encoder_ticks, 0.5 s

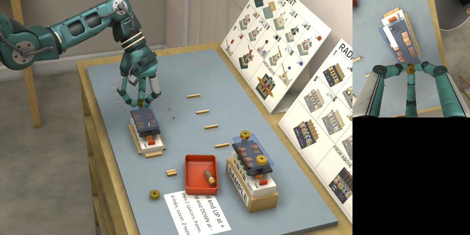R joints 2 28 69 -39 -87 -105, 546 -89 937, 0 0 -100, -19 98 0, 16, tips 0 -18 151, 14 8 151, -14 8 151. Torso joints 824. Base. Camera -174 -954 1737, 56 57 -61, 72 -69 2
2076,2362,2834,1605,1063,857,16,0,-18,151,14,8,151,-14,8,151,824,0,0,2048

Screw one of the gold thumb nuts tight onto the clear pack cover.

2087,2329,2895,1643,1130,721,21,0,-21,152,16,9,151,-16,10,151,824,0,0,2048
